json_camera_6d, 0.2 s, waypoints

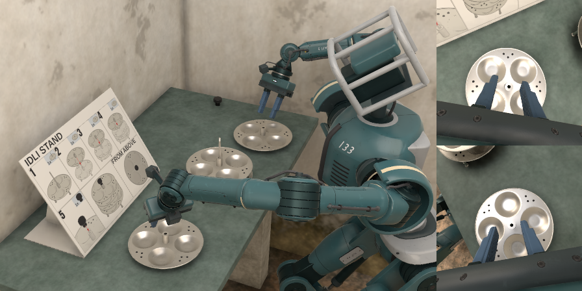R 162 -111 1993, -34 92 17, -73 -38 57, 40. L -143 190 1539, -23 48 85, 90 -23 37, 40. Base. Camera 1090, 0 -84 -55
{"right": {"position": [0.162, -0.111, 1.993], "rotation": [-0.591, -0.068, -0.804, -0.731, -0.377, 0.569], "gripper": 0.040}, "left": {"position": [-0.143, 0.190, 1.539], "rotation": [-0.376, -0.848, 0.373, 0.898, -0.233, 0.374], "gripper": 0.040}, "base": [0.000, 0.000, 0.000]}

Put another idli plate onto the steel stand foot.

{"right": {"position": [0.158, -0.097, 1.998], "rotation": [-0.592, -0.066, -0.803, -0.731, -0.376, 0.569], "gripper": 0.040}, "left": {"position": [-0.143, 0.190, 1.540], "rotation": [-0.375, -0.848, 0.374, 0.898, -0.233, 0.374], "gripper": 0.040}, "base": [0.000, 0.000, 0.000]}
